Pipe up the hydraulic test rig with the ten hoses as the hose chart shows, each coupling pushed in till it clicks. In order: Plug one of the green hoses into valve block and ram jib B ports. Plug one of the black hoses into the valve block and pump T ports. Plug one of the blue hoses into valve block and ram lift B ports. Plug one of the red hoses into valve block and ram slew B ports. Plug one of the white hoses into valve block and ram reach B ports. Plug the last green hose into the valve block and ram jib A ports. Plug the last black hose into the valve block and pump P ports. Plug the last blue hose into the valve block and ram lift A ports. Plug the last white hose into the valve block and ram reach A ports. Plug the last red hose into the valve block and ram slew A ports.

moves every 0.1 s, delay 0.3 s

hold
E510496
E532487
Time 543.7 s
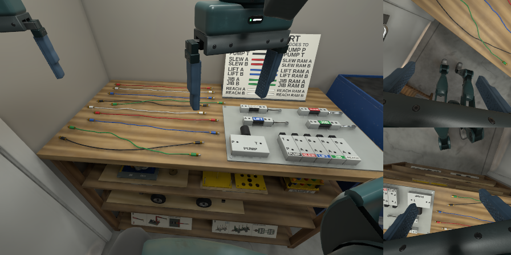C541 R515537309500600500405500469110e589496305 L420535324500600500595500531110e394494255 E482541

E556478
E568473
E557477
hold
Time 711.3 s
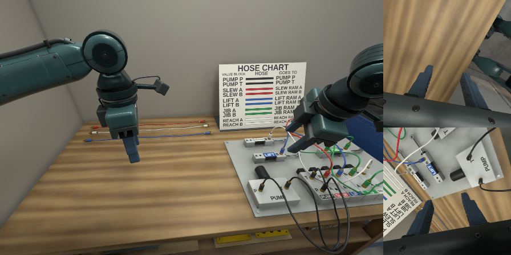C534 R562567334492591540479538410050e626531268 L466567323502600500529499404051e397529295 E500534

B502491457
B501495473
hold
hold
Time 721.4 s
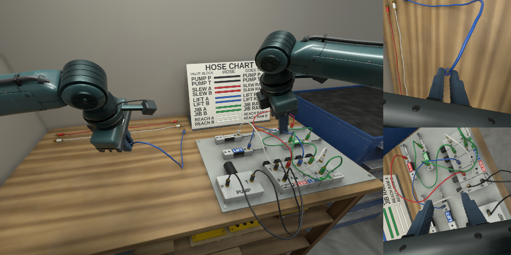C534 R562563351541588525505525403050e600520297 L457573336499591541501541409011e387526283 E500534

B499477578
B499477578
B499477578
B500478576
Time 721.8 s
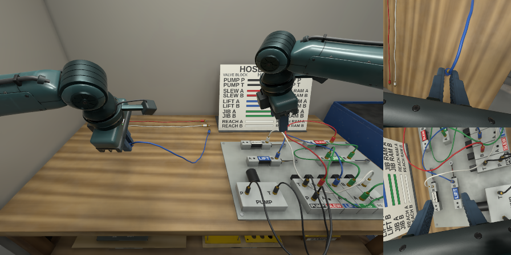C534 R562563351541588525505525403050e601520295 L457573336499591541501541409011e388526286 E500534

B500479574
B500480568
B499481562
B499484555
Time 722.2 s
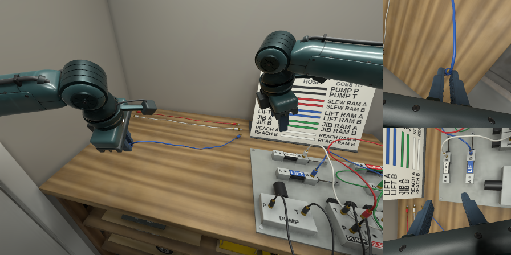C534 R562563351541588525504525403050e600520297 L457573336499591541501541409011e387526282 E500534

B499486548
B499489539
B500492529
B500495519
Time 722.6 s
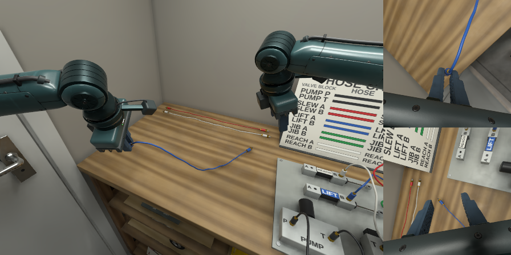C534 R562563351541588525504525403050e600520296 L457573336499591541500541409011e387526284 E500534

B500497508
hold
hold
hold
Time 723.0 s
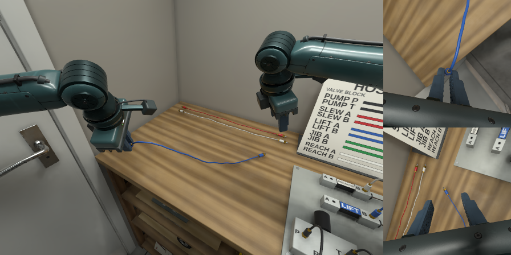C534 R562563351541588525505525403050e601520295 L457573336499591541501541409011e388526285 E500534

hold
R502506504499498496500
R504513508498495491500
R504519512497493487500
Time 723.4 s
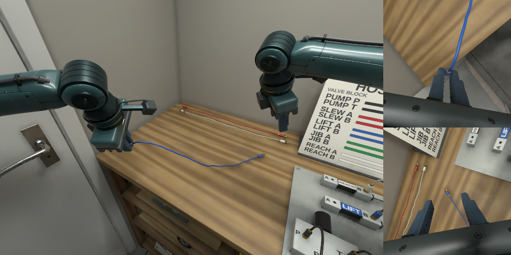C534 R562563351541588525505525403050e601520295 L457573336499591541501541409011e388526286 E500534

R505522515497492485500
R506525516497492484500
R506528516497491484500
R505531516497491484500
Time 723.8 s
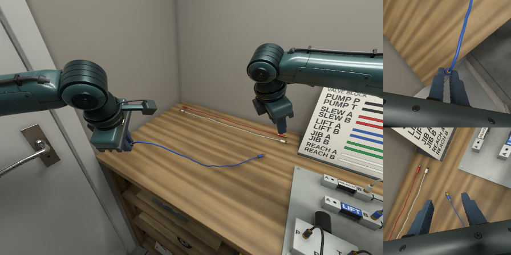C534 R563570356551582526516520403050e596522299 L457573336499591541501541409011e388526286 E500534

R505533516497491484500
R504539515497492485500e478517513
R504544513497493486500
R503538508498495491500
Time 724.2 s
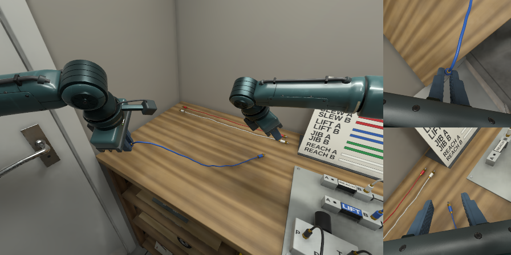C534 R566582363566569530532510406050e588528305 L457573336499591541501541409011e388526286 E500534

R501529504499497496500
R500515501
hold
R500500500
